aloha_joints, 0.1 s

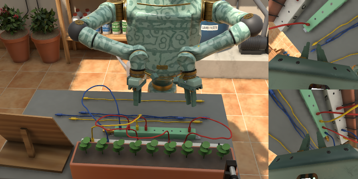R joints 100 28 -106 107 100 -88 32, 480 -101 135, 25 -2 -97, 94 -24 24, 24. L joints 107 28 -117 111 102 -86 59, 466 136 128, 24 13 -96, -74 -61 -27, 24. Torso joints 366. Base. Camera 1610 26 993, -81 -10 -57, -10 99 -3
[1.876, 0.485, -2.041, 1.931, 1.780, -1.500, 1.037, 0.22, 1.742, 0.494, -1.849, 1.871, 1.752, -1.540, 0.562, 0.22, 0.366, 0.000, 0.000, 0.000]

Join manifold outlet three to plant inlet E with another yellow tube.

[1.890, 0.389, -2.061, 1.844, 1.932, -1.595, 0.928, 0.22, 1.795, 0.546, -1.921, 1.966, 1.819, -1.653, 0.534, 0.22, 0.366, 0.000, 0.000, 0.000]
